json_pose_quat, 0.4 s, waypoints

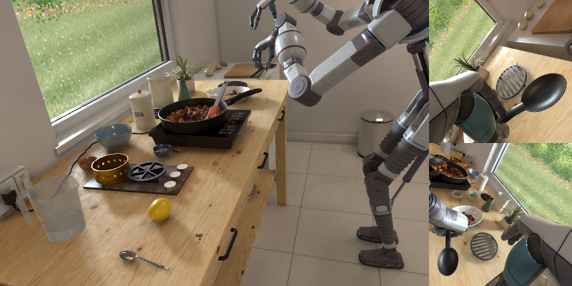R 681 -367 1214, 0 0 -100, 82 58 -1, 119, tips 21 -14 152, 30 130 154, 6 130 155. L 665 -165 1022, 7 23 -97, -97 24 -1, 13, tips 22 -39 153, 30 -72 155, 6 -73 154. Base. Camera 302 1655 1461, 32 -84 -43, -95 -31 -10
{"right": {"position": [0.681, -0.367, 1.214], "rotation": [0.001, -0.461, -0.887, 0.003], "gripper": 0.119, "thumb": [0.021, -0.014, 0.152], "index": [0.030, 0.130, 0.154], "middle": [0.006, 0.130, 0.155]}, "left": {"position": [0.665, -0.165, 1.022], "rotation": [0.100, -0.611, 0.782, 0.070], "gripper": 0.013, "thumb": [0.022, -0.039, 0.153], "index": [0.030, -0.072, 0.155], "middle": [0.006, -0.073, 0.154]}, "base": [0.000, 0.000, 0.000]}

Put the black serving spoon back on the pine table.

{"right": {"position": [0.681, -0.366, 1.214]}, "left": {"position": [0.594, -0.224, 0.961], "rotation": [0.028, -0.698, 0.715, 0.027], "gripper": 0.000, "thumb": [0.026, -0.055, 0.148], "index": [0.029, -0.059, 0.151], "middle": [0.007, -0.070, 0.153]}}
